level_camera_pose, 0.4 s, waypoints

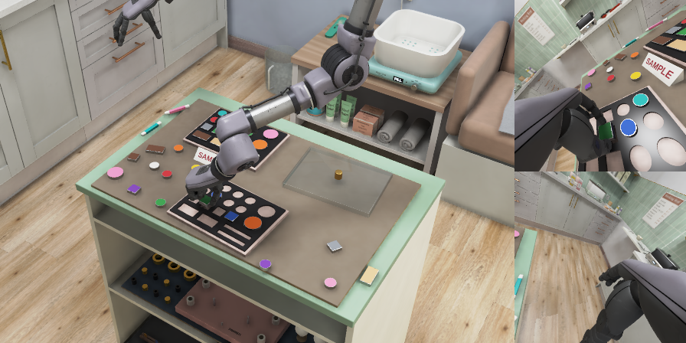R -353 1012 1795, 0 100 0, -96 0 -29, 96, tips 15 -12 123, 26 105 124, 5 106 125, -16 106 122, -40 102 103. L -128 1176 1259, 0 100 0, 93 0 -37, 12, tips 15 -28 124, 22 -66 125, 5 -45 65, -12 -42 58, -27 -39 52. Base. Camera 1222, 0 65 76, 100 0 0
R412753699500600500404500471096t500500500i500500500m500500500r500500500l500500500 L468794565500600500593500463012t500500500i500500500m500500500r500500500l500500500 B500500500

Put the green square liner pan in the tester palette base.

L468795564500600500593500463000t501494499i499506498
